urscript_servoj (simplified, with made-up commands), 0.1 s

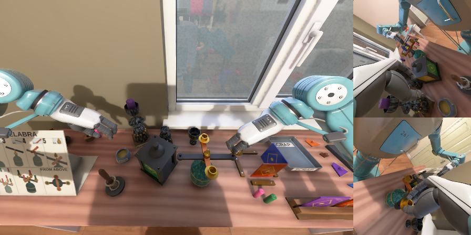R joints 57 51 -25 123 103 -95 -48, 409 -197 223, 17 5 -98, -27 96 0, 16, tips 15 29 125, 21 60 126, 4 60 126. L joints 61 64 -28 119 106 -82 -48, 445 241 244, 22 -5 -98, 2 100 -5, 31, tips 15 -24 125, 21 -70 126, 4 -70 126. Torso joints 206. Base. Head 0 42. Camera 196 0 544, 74 0 -67, 0 -100 0
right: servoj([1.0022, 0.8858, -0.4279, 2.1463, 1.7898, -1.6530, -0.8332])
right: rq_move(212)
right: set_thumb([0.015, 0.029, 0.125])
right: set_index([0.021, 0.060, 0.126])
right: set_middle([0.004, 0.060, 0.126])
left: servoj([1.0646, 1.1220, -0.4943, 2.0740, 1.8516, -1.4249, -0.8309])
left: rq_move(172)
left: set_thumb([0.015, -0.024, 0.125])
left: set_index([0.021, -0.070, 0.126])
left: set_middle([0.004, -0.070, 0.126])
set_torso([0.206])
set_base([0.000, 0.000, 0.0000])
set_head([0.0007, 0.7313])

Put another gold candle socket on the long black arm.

right: servoj([0.9895, 0.8885, -0.4233, 2.1442, 1.7957, -1.6472, -0.8383])
right: rq_move(253)
right: set_thumb([0.015, 0.040, 0.122])
right: set_index([0.021, 0.053, 0.124])
right: set_middle([0.005, 0.055, 0.124])
